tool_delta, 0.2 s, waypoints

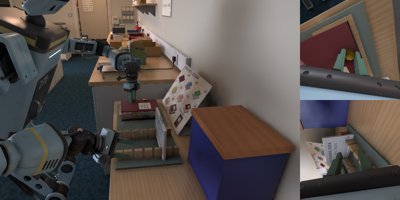R -74 476 608, 76 49 43, -31 85 -43, 40. L -105 519 1153, 0 100 1, 48 -1 88, 23. Base. Camera 591, 0 41 91, 100 -1 0

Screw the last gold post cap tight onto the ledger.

R500500500 L500499500500500493515
